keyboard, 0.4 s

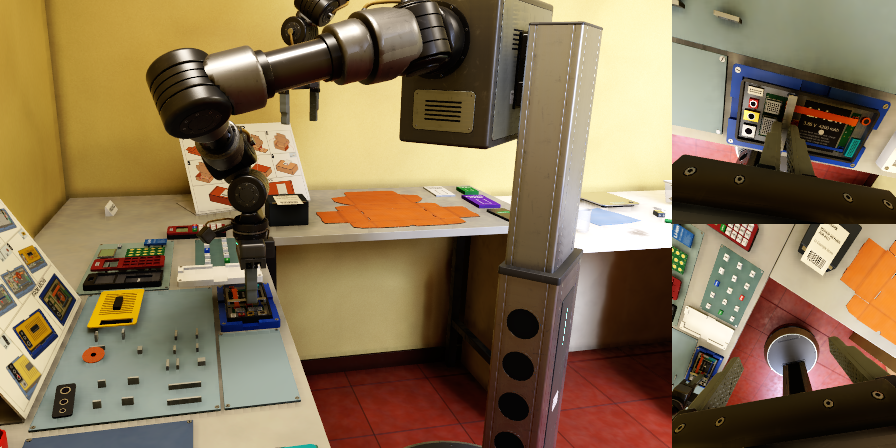R -90 140 1510, 0 100 0, 54 0 84, 110. L -157 441 1058, 0 100 0, -24 0 97, 9. Base. Camera 476, 0 27 96, 100 -2 0

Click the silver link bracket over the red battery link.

L> f5 w1 x9
